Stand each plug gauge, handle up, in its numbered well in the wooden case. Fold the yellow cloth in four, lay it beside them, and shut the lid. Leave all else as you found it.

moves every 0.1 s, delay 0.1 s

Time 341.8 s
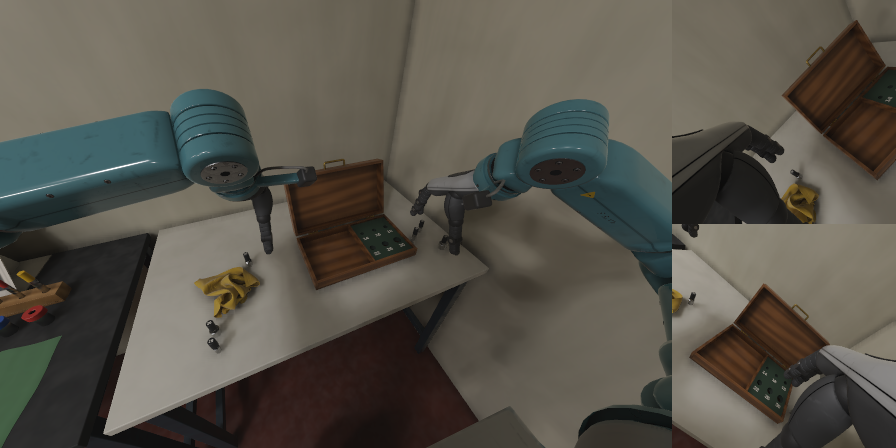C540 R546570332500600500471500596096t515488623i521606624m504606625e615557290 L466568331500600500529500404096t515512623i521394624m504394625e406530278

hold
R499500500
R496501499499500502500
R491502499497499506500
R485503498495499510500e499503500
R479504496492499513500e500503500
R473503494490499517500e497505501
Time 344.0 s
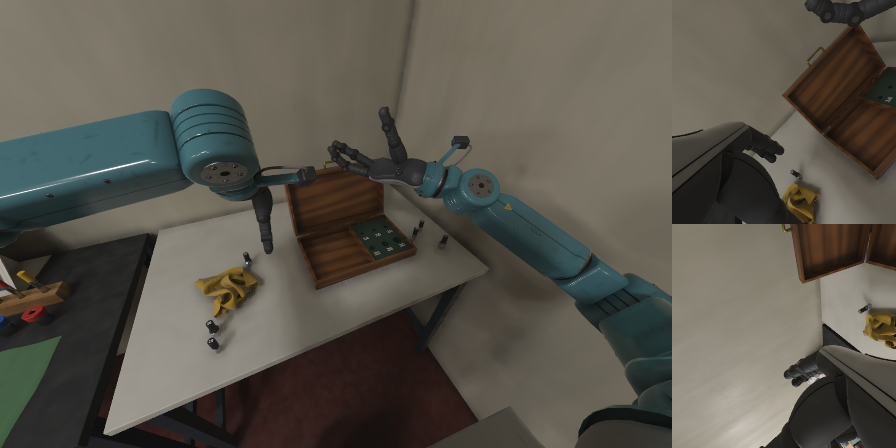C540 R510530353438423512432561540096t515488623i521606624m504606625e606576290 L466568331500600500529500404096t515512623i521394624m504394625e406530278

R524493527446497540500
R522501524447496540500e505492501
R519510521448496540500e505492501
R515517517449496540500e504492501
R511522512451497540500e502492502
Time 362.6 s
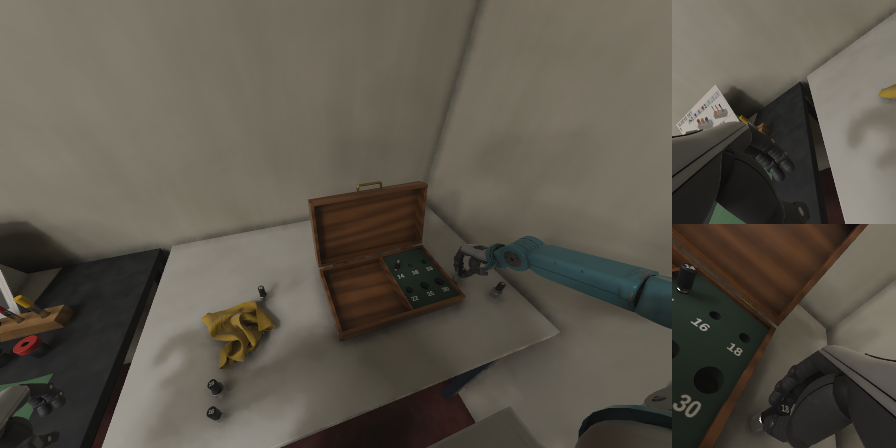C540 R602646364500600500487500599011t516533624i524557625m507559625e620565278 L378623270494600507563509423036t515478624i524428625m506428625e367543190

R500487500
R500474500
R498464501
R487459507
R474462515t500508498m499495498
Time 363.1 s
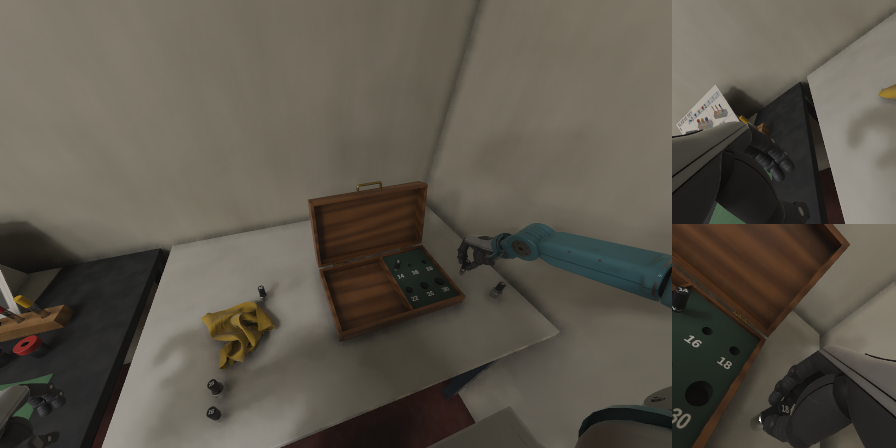C540 R601634364501600500487500599011t516533624i524557625m507559625e622558277 L378623270494600507563509423036t515478624i524428625m506428625e367543190

R462477522t500509498
R455491526t500510497i499497499m500494497
R456501525
R463506521
R476515513
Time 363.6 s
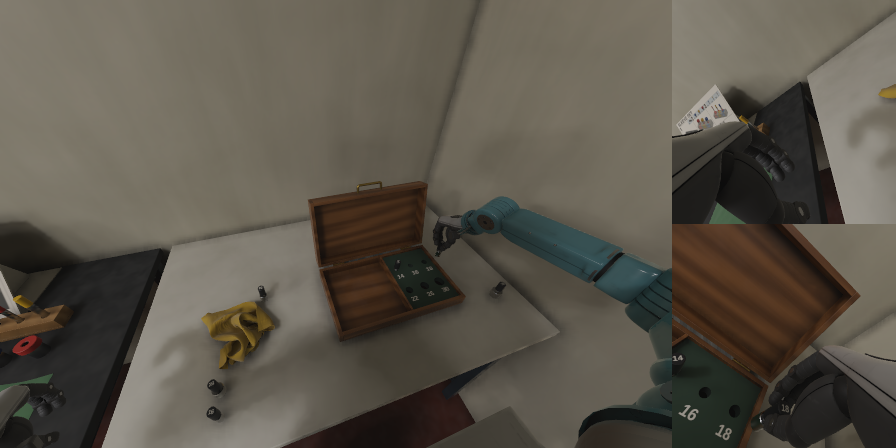C540 R581627376500600500487500599010t516533624i524558625m507559625e615568285 L378623270494600506563509423036t515478624i524428625m506428625e367543190

R488522506
R496522501
R499517500
R500509500
hold
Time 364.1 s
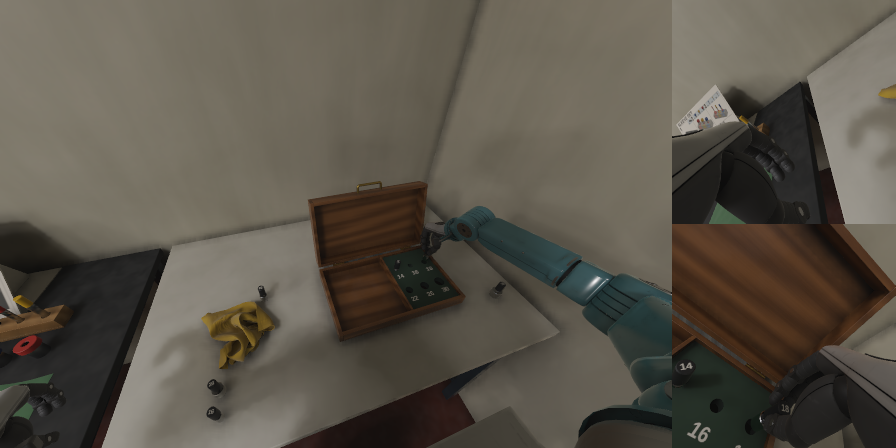C540 R576636379501600500487500599010t516533624i524558625m507559625e608576289 L378623270494600507563509423036t515478624i524428625m506428625e367543190

hold
R501504500
R502509500
R501512500
R500513500
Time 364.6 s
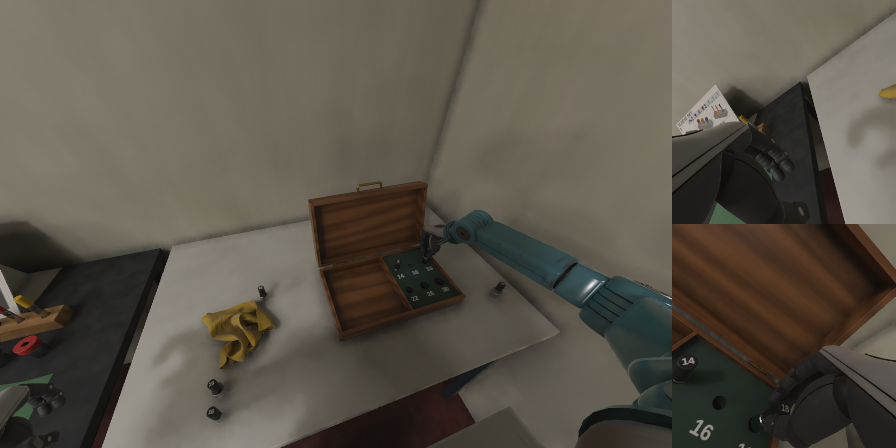C540 R577639379500600500487500599010t516533624i524558625m507559625e607577289 L378623270494600507563509423036t515478624i524428625m506428625e367543190

R500512500
R500511500
R500506500
hold
hold
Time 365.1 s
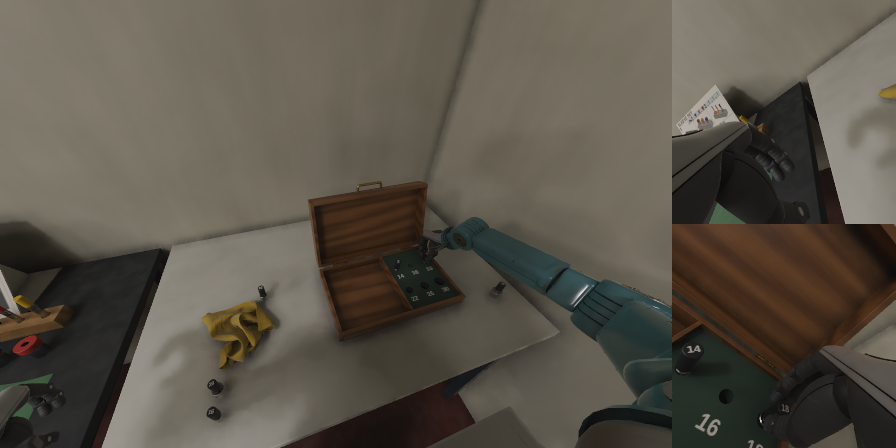C540 R577644379500600500487500599010t516533624i524558625m507559625e605579289 L378623270494600507563509423036t515478624i524428625m506428625e367543190

R500500500t500507498i499498500m499495498
Rt500502500i500499500m500498500
Rt500499500i500501500m500501500
Rt500499500
Rt500498500i500502500m500502500
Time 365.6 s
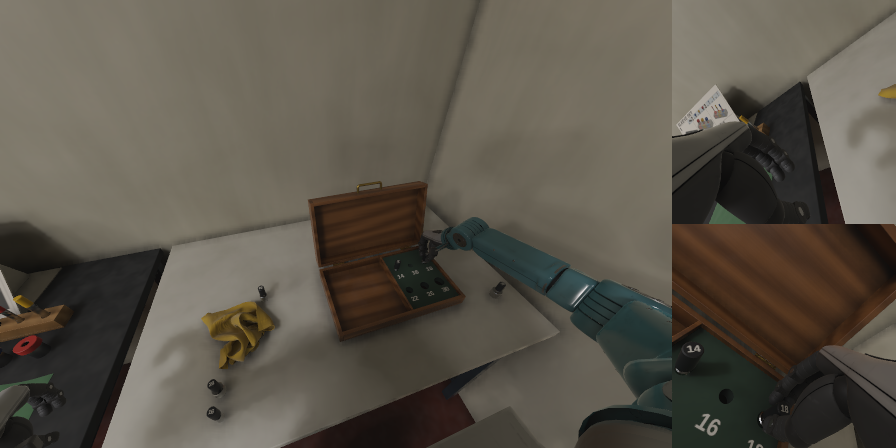C540 R577644379500600500487500599013t516532624i524559625m507561626e605579289 L378623270494600507563509423036t515478624i524428625m506428625e367543190

Rt500498500i500503500m500503500
Rt500495500i500507500m500507500
Rt500490500i500512500m500511500
Rt500487500i500515500m500514500
hold
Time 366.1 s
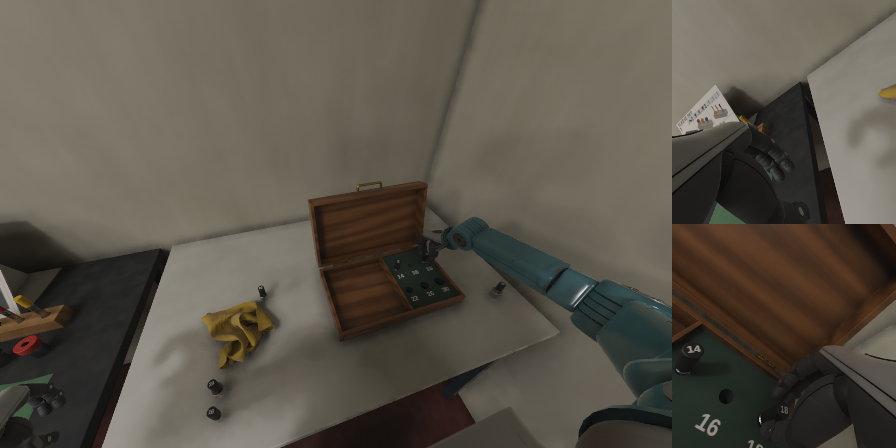C540 R577644379500600500487500599029t516524625i524568625m507570626e605579289 L378623270494600507563509423036t515478624i524428625m506428625e367543190

hold
hold
Ri500501500
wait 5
R500499500
R500493500
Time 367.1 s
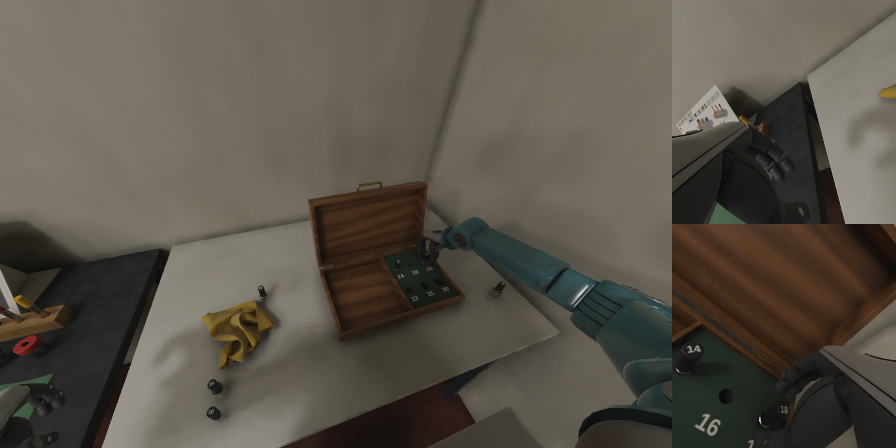C540 R577644379500600500487500599046t516516624i524577625m507578626e605579289 L378623270494600507563509423036t515478624i524428625m506428625e367543190

R499485499
R495473497500499500500
R487465492500497500500
R471473481500492500500e510487497
R455488471500488500500e506494496
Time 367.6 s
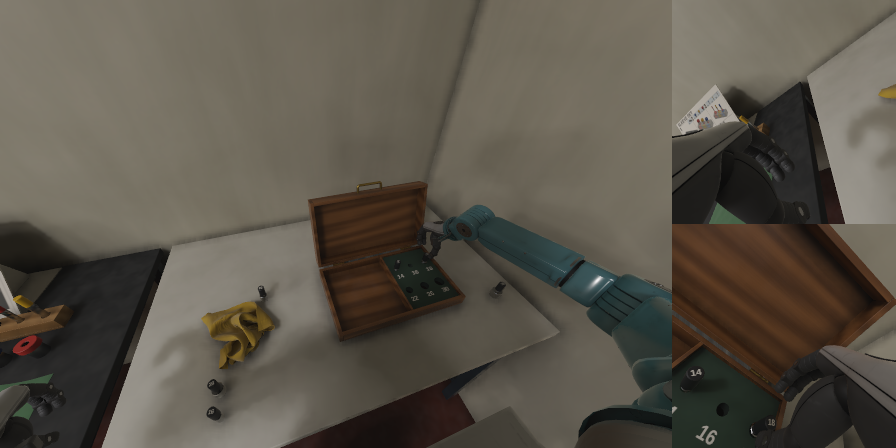C540 R573632377501600501484499599046t516516624i524577625m507578626e608575288 L378623270494600507563509423036t515478624i524428625m506428625e367543190

R448497466499486500500
R446500465499486501500
R446500466500486501500
R446500466500485500500
R447499466499485500500
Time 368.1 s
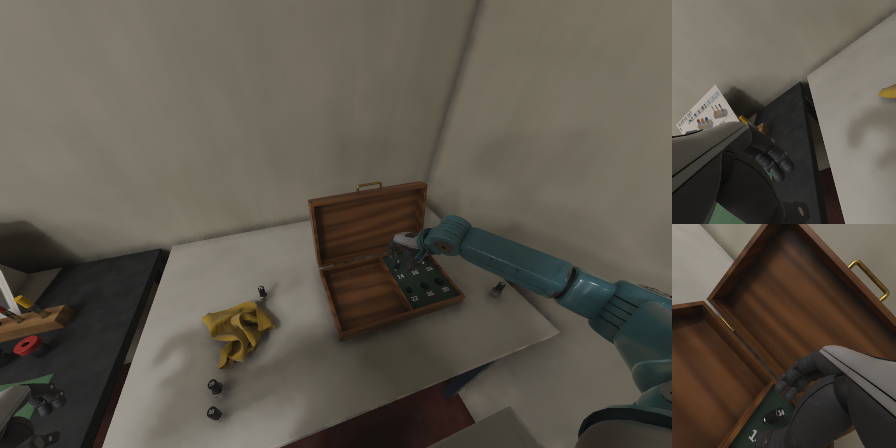C540 R545630359500600501460499592046t516516624i524577625m507578626e608577287 L378623270494600507563509423036t515478624i524428625m506428625e367543190

R447499466499485500500
R447499466500485501500
R446499466500484501500
R446500465499484500500
R447500466500485500500
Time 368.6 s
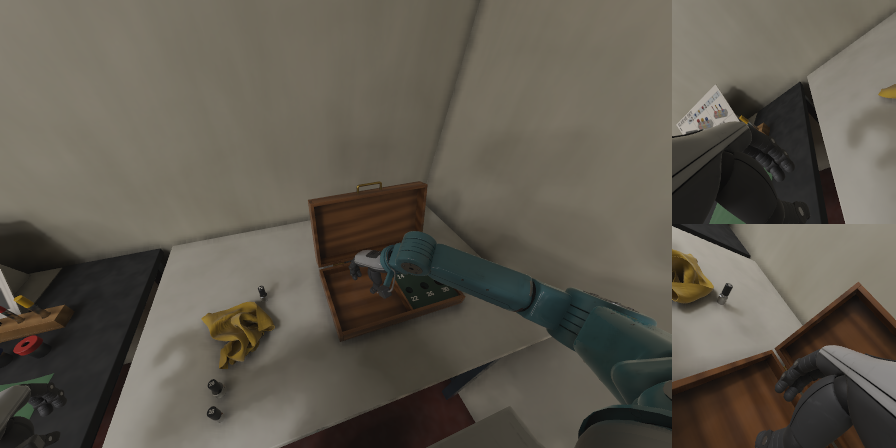C540 R516630341500600500436500577046t516516624i524577625m507578626e599585290 L378623270494600507563509423036t515478624i524428625m506428625e367543190

R447500466500485500500
R447499465500484500500
R447499466500484500500e462512511
R447499466499485500500e459510510
R446500466499485501500e456509507
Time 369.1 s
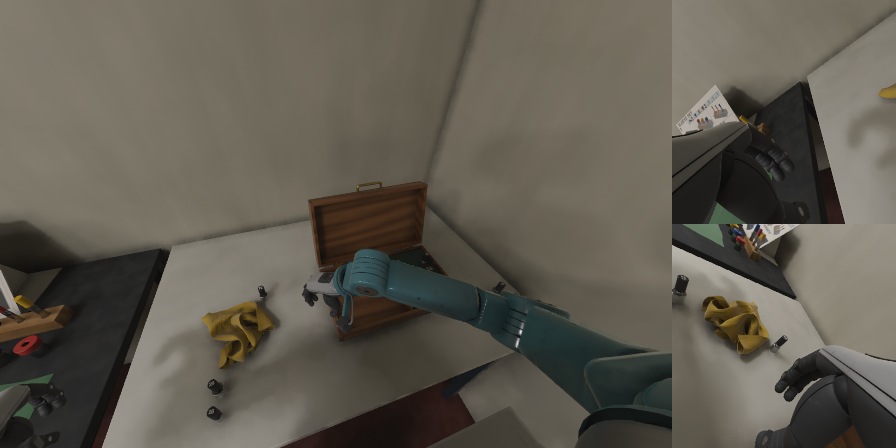C540 R488630323501600501417500555046t516516624i524577625m507578626e580594295 L378623270494600507563509423036t515478624i524428625m506428625e367543190

R446499465500485501500
R447499466500485500500
R447499466500485500500
R447500466500485501500
R447499466500486501500
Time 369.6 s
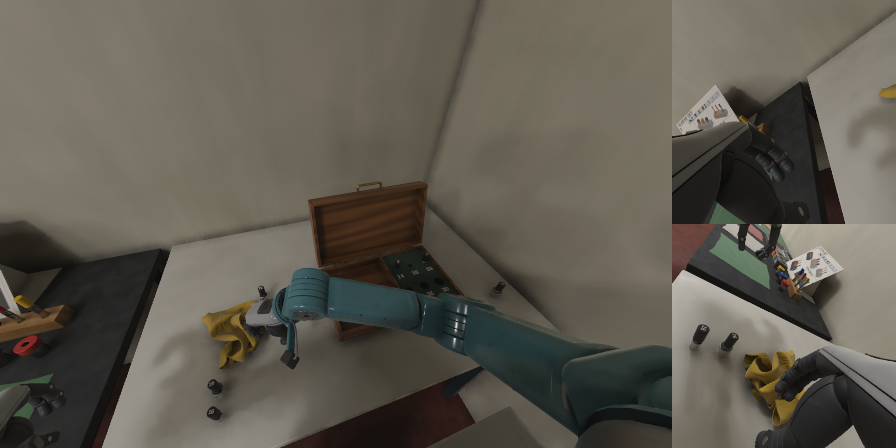C540 R459629305501600500405500530046t516516624i524577625m507578626e555597298 L378623270494600507563509423036t515478624i524428625m506428625e367543190

R448499466500486500500
R449500467500486500500
R457506472500489501500e461486498
R468512479500492501500e473483504
R483516489e486487506
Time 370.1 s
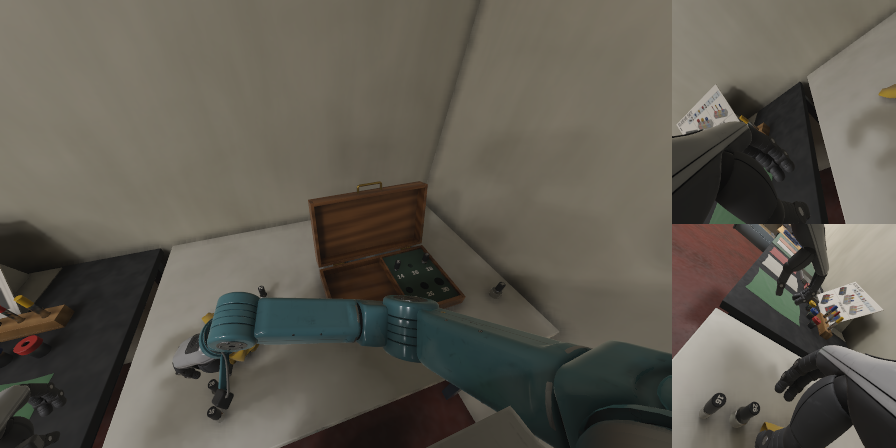C540 R432632288501600501400500506046t516516624i524577625m507578626e527592296 L378623270494600507563509423036t515478624i524428625m506428625e367543190

R495515497499498501500e496492506
R500510501e502496505
R501504501
hold
hold
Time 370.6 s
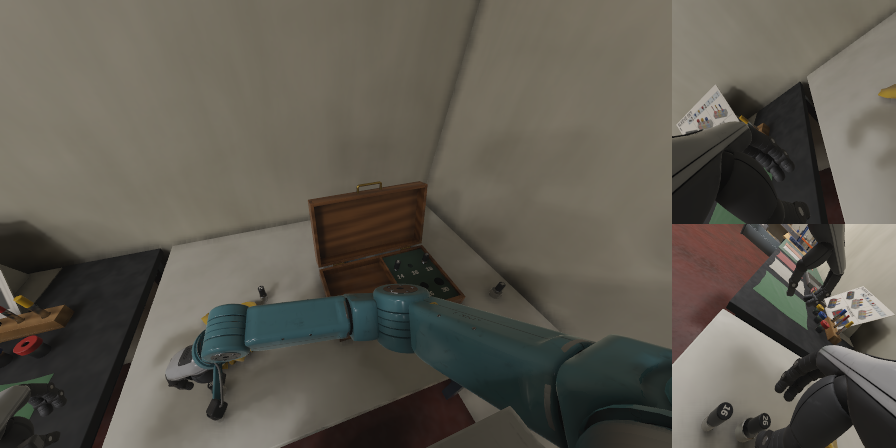C540 R430636288500600500400500504046t516516624i524577625m507578626e526590298 L378623270494600507563509423036t515478624i524428625m506428625e367543190

R500504500t500506500i500495500m500494500
R500510500t500512500i500489500m500488500e500499501
R500518500t500512500i500488500m500487500e499497502
R500523501t500511500i500488500m500487500e499500499
R500520500t500511500i500489500m500494499
R500514500t499504500i500495500m500494499
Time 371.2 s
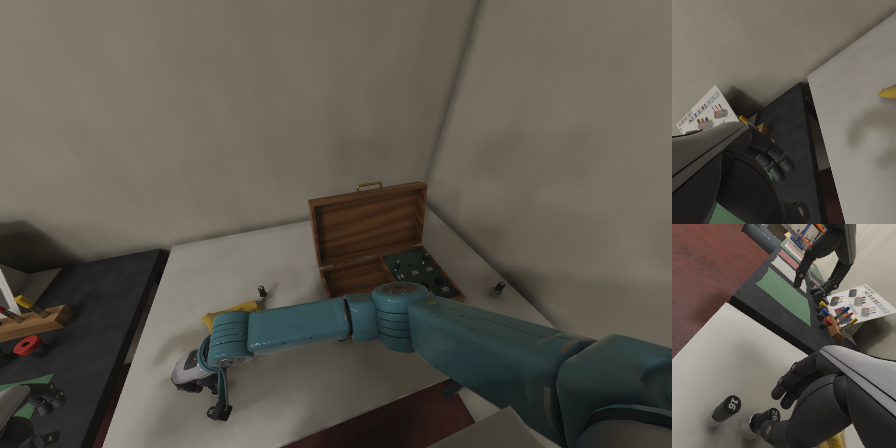C540 R430643288500600500400500505021t516528625i524565625m507564626e526589298 L378623270494600507563509423036t515478624i524428625m506428625e367543190

R500507500i500496500m500496500
Rt500502498i499500499m499497499
Rt501507497i499498499m499497498
Rt501511497i499497499m499496498
Rt501510497
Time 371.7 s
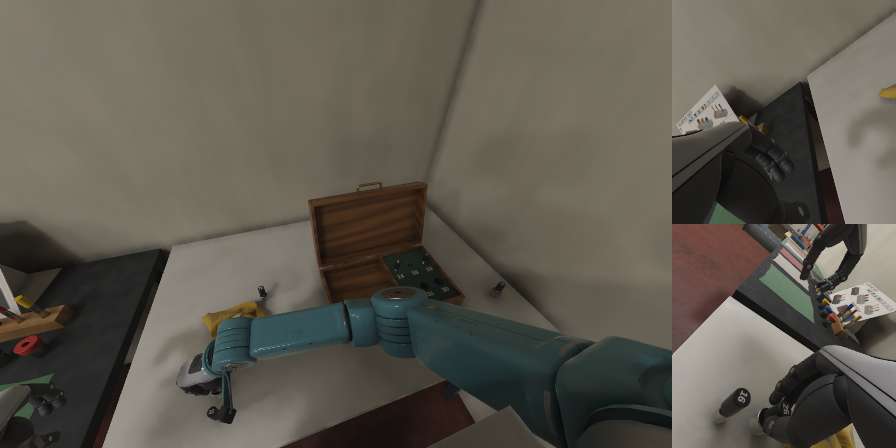C540 R430647288500600500400500504012t515532624i523558625m506560625e526591296 L378623270494600507563509423036t515478624i524428625m506428625e367543190

Rm500495498
Rt500504499i500498499m500496499
hold
hold
R500494500
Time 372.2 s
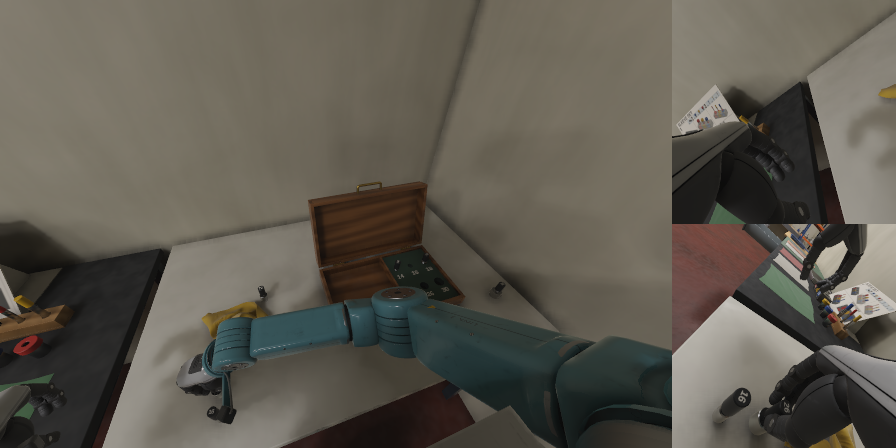C540 R430647288500600500400500505011t516533624i524558625m506560625e526591296 L378623270494600507563509423036t515478624i524428625m506428625e367543190

R500485500
R500470501e499485514
R504460502500501500500e501477521
R518459509500505500500e515481523
R534467517500510500500t500507498i499498499m500495498e531490521
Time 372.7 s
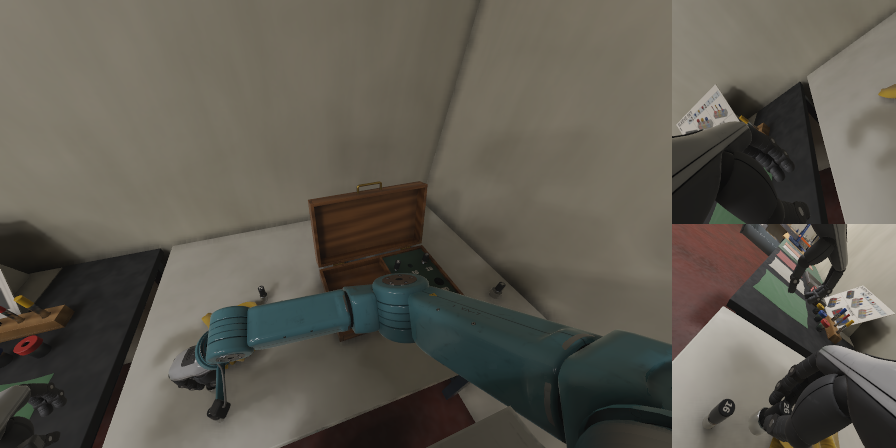C540 R431636288500600500400500505011t516533624i524558625m506560626e527585302 L378623270494600507563509423036t515478624i524428625m506428625e367543190

R547481523500513500500t500508498i499497499
R553493526500515499500
R555499528500516499500e554509503
R555500528500516500500m500495497e555507500
R556501528500516500500
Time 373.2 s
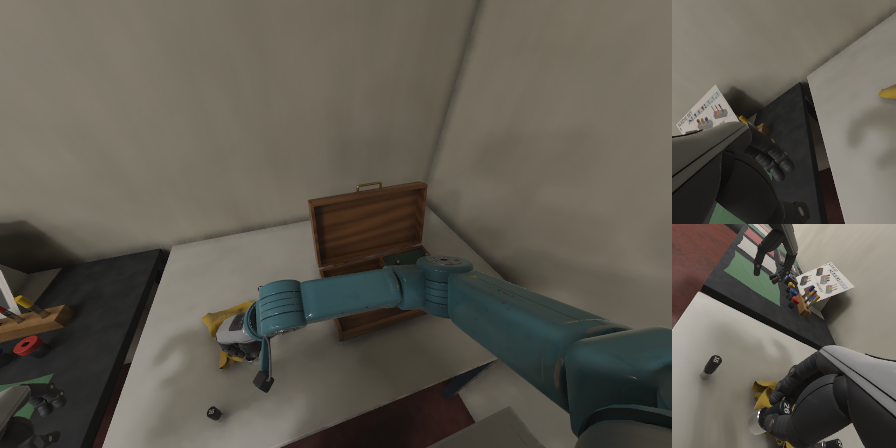C540 R455627300500600500404500528010t516534624i523558625m506560626e550585308 L378623270494600507563509423036t515478624i524428625m506428625e367543190

R556500528500516499500
R555500527499516499500
R555500527500517499500
R555500528500517500500
R555500528500517500500e548483488
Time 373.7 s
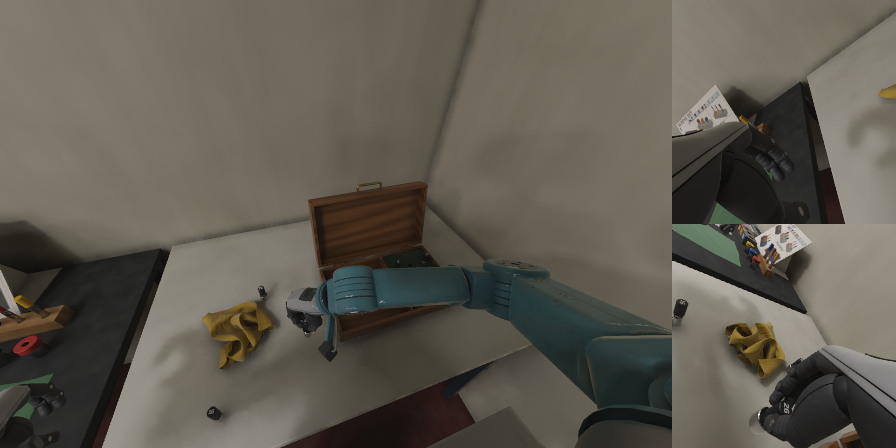C540 R485626314500600500417500556010t516534624i523558625m506560625e578583305 L378623270494600507563509423036t515478624i524428625m506428625e367543190

R555500528500516499500
R555500527500516499500
R555500527500517500500
R555500527500517500500
R555500528500517499500
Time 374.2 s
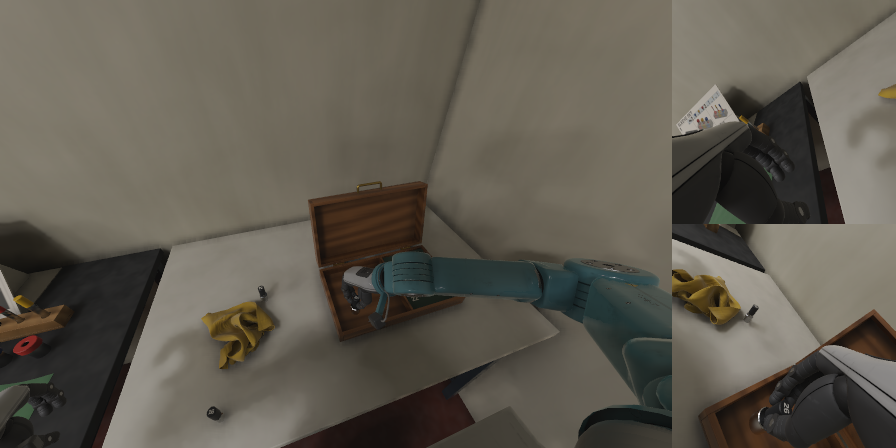C540 R514626328500600500438500578010t516534624i523558625m506560625e602574296 L378623270494600507563509423036t515478624i524428625m506428625e367543190

R555500528500516499500
R555500527500516500500
R555499527500516500500t499508498m500495498
R555499528500516499500
R554500528501516499500
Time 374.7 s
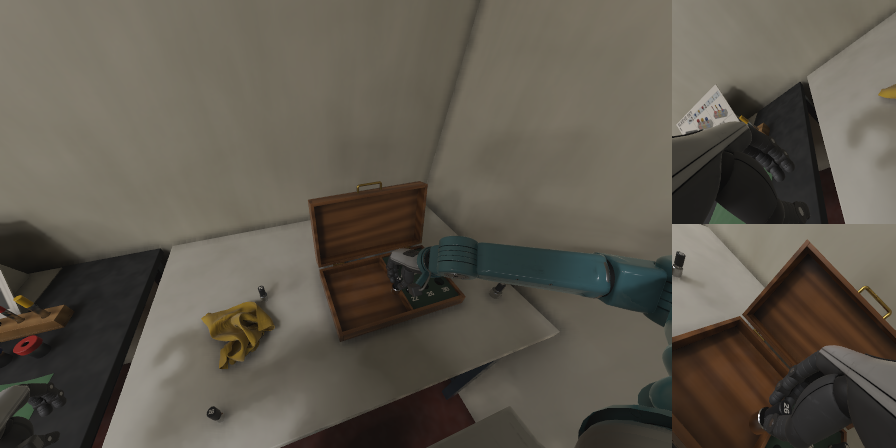C540 R544626342500600500464500593010t516533624i523558625m506560625e616561286 L378623270494600507563509423036t515478624i524428625m506428625e367543190

R550502525501514500500
R544505521500512500500
R530514514500508500500
R515523507500504499500
R505523503e496507504
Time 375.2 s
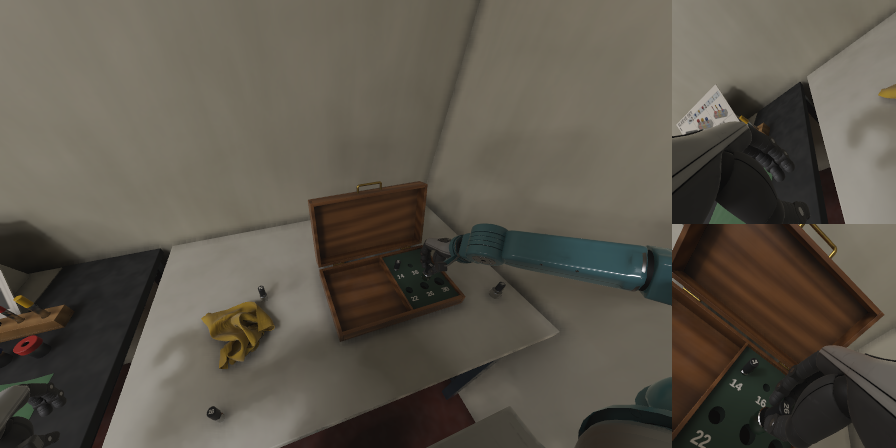C540 R568629354500600500486500599010t515533624i523558624m506560625e621555282 L378623270494600507563509423036t515478624i524428625m506428625e367543190

R501517501
R500508500
hold
R500500500
hold
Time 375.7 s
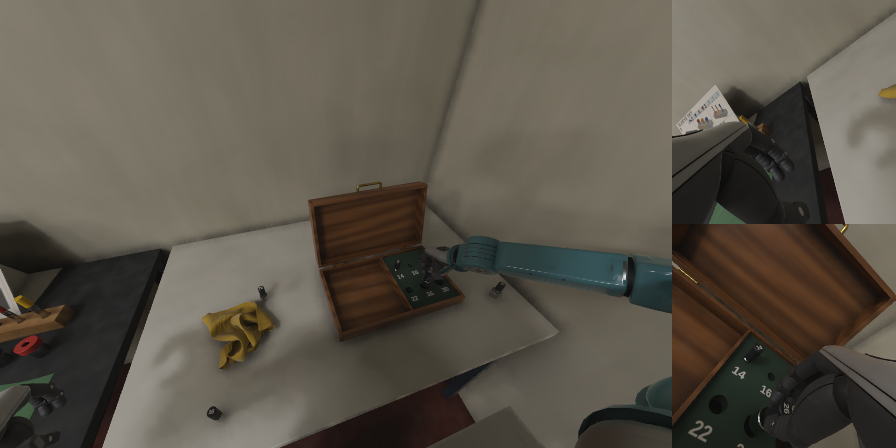C540 R569637355501600500487500599010t515533624i523558624m506560625e619558283 L378623270494600507563509423036t515478624i524428625m506428625e367543190

hold
R500504500
R500509500
R500512499
R500512499500501501500
R500512500
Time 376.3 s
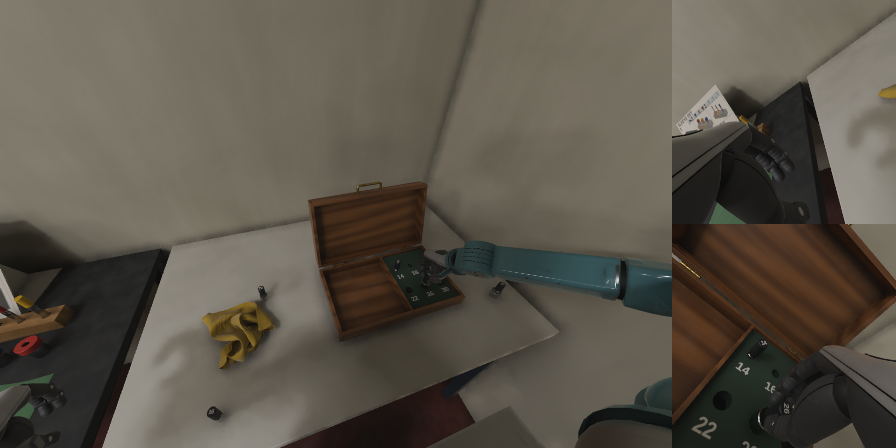C540 R569641354501600500487500599010t515533624i523558624m506560625e618560283 L378623270494600507563509423036t515478624i524428625m506428625e367543190

R500510500500500500500
R500506500
hold
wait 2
Rt500504499i500498499m500497499
Rt501500500i500499500m500499500
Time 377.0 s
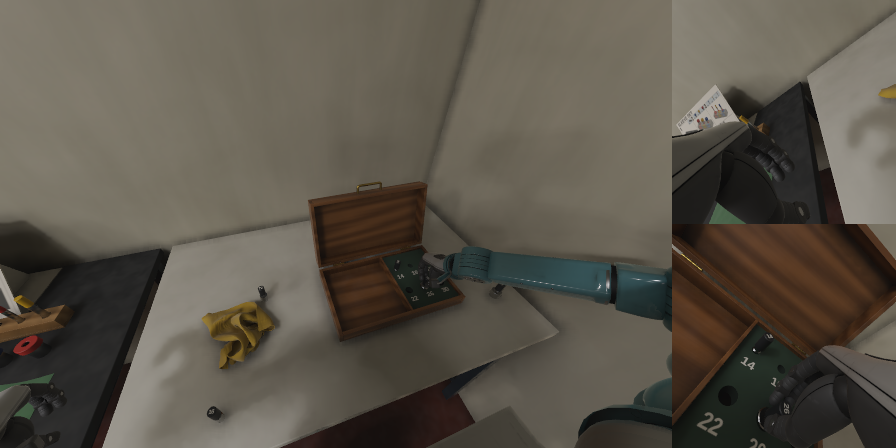C540 R569645355500600500488500599010t515533624i523558624m506560625e617562284 L378623270494600507563509423036t515478624i524428625m506428625e367543190

Rt500499500i500501500m500501500
Rt500499500i500502500m500502500
Rt500498500i500503500m500503500
Rt500498500i500503500m500503500
Rt500492500i500509501m500508500
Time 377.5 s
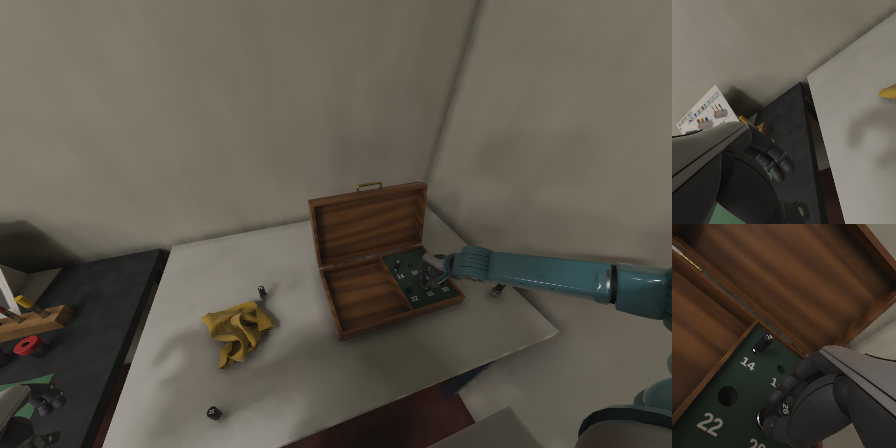C540 R569645355500600500488500599015t516531625i524559624m506562625e618562284 L378623270494600507563509423036t515478624i524428625m506428625e367543190

Rt500487500i500515501m500513500
Rt500487500i500514501m500512500
Ri500509500m500508500
Ri500504500
Rt500499500
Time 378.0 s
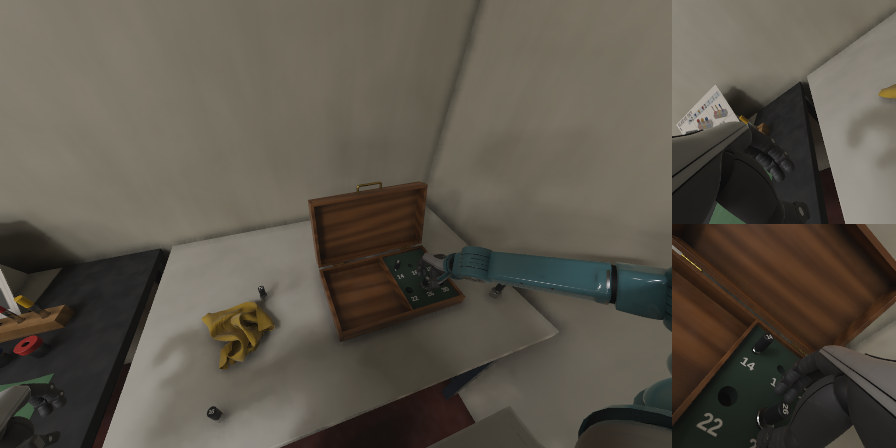C540 R569644355500600500488500599043t515517625i524575626m506576625e618562284 L378623270494600507563509423036t515478624i524428625m506428625e367543190

hold
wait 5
R500497500
R500490500
R498479499500499500500
R493467496500498500500
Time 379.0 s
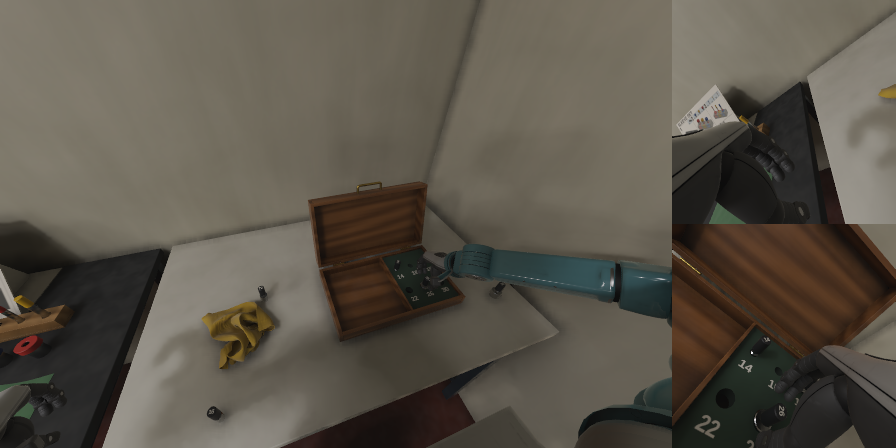C540 R569642355500600500488500599046t515516625i524577626m507577625e618561284 L378623270494600507563509423036t515478624i524428625m506428625e367543190

R480468488500493500500
R463480478500487500500
R451493470500483500500
R447498468500481500500
R447499468499480500500
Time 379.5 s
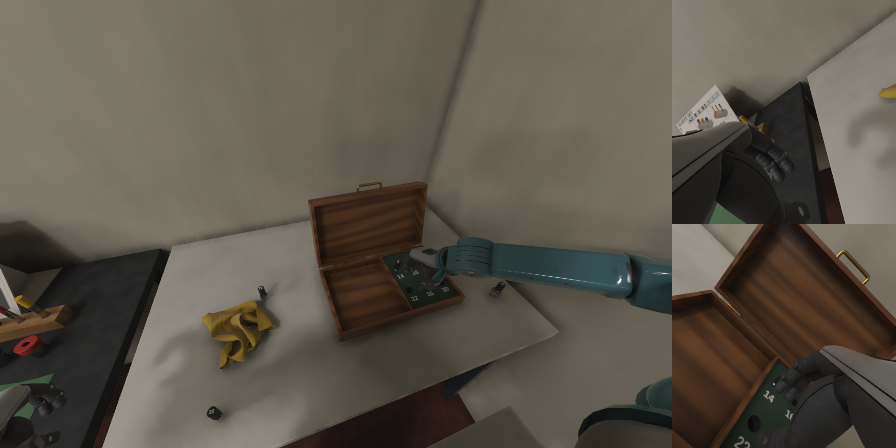C540 R552631345500600501468500595046t515516625i524577626m507577625e619558283 L378623270494600507563509423036t515478624i524428625m506428625e367543190

R447499468499480500500
R446500468500480501500e482519515
R446500468500479501500e479519517
R447499467500479500500e475521518
R447499467500479500500
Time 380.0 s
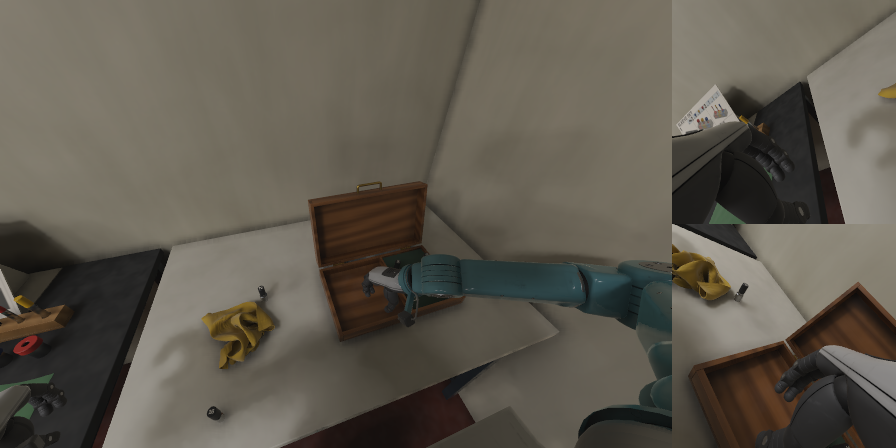C540 R524630328500600500435500576046t515516625i524577626m507577625e611568290 L378623270494600507563509423036t515478624i524428625m506428625e367543190

R446499468500479500500
R446499468499479500500
R447499468499478500500
R447500468500478500500e456515518
R447500468500479501500e452512517
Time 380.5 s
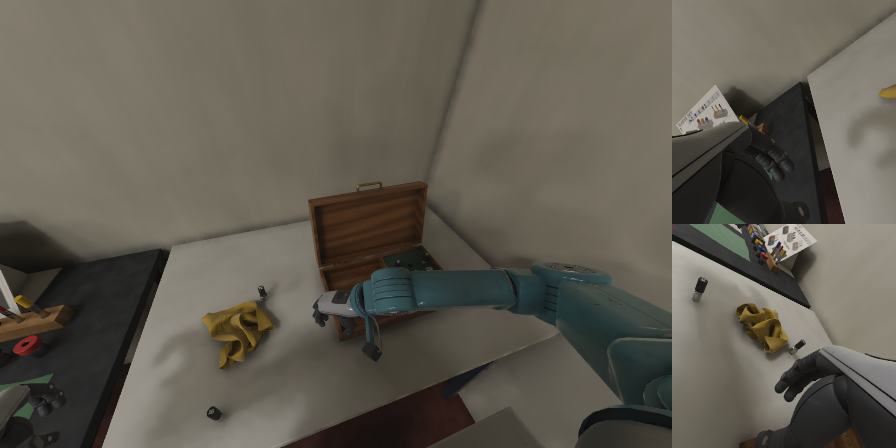C540 R495630311501600500411501545046t515516625i524577626m507577625e592580300 L378623270494600507563509423036t515478624i524428625m506428625e367543190

R447499468500479501500
R447499468500479500500
R447499467499479500500
R447499468499480500500
R447499468500480501500
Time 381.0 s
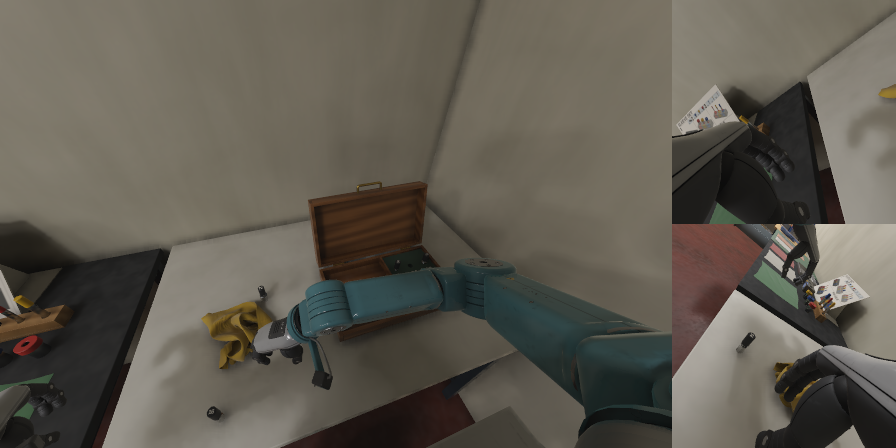C540 R467630294501600500400501508046t515516625i524577626m507577625e564585308 L378623270494600507563509423036t515478624i524428625m506428625e367543190

R447499468500481501500
R447499468500482501500
R453503471500484500500e448493491
R463509477500487501500
R476514486500492501500
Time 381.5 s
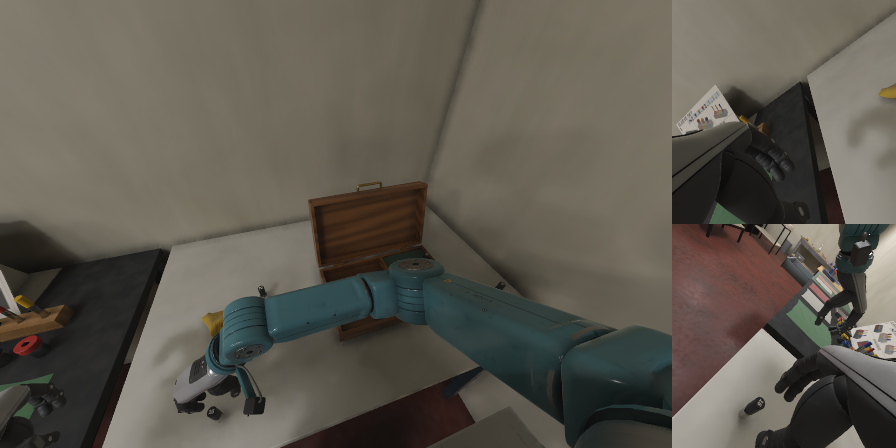C540 R440630278501600500403501475046t515516625i524577626m507577625e534583306 L378623270494600507563509423036t515478624i524428625m506428625e368543190

R490516494
R498513499500499500500
hold
hold
hold
